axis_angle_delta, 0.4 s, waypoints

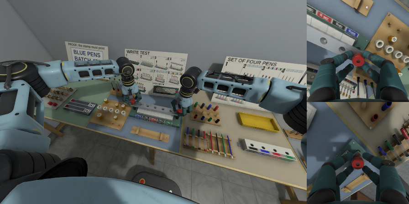R 480 -35 104, 0 0 -100, -68 -73 0, 20, tips 19 -18 131, 19 18 131, -19 18 131, -19 -18 131. L 480 241 106, 0 0 -100, -47 88 0, 21, tips 18 18 131, 19 -18 131, -19 -18 131, -19 18 131. Base. Head 15 50. Camera 129 21 566, 62 17 -77, 26 -97 0

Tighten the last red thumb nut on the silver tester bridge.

right position: 0.0 0.0 0.0; rotation: -0.02 0.11 0.99 2.0; gripper: 1.8; thumb: 0.0 0.2 0.0; index: 0.0 -0.3 0.0; middle: 0.0 -0.3 0.0; ring: 0.0 0.3 0.0
left position: 0.0 0.0 0.0; rotation: -0.02 0.05 1.00 1.9; gripper: 1.8; thumb: 0.0 -0.3 0.0; index: 0.0 0.2 0.0; middle: 0.0 0.3 0.0; ring: 0.0 -0.2 0.0
base: 0.0 0.0 0.0
head: 0.0 -0.1
